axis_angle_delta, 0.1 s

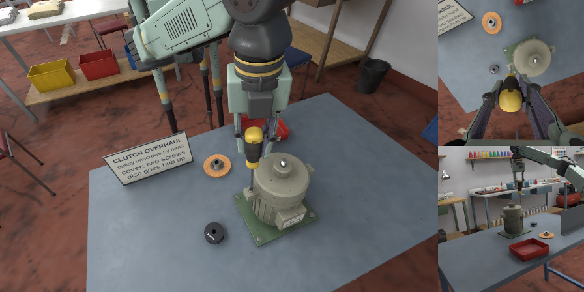R 830 1 331, 1 0 -100, 33 94 0, 31. Base. Camera 1074 -124 628, -66 16 -74, 32 95 -8

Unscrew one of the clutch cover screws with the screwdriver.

position: -0.1 -0.1 0.0; rotation: 0.00 0.00 -1.00 28.0; gripper: 2.2
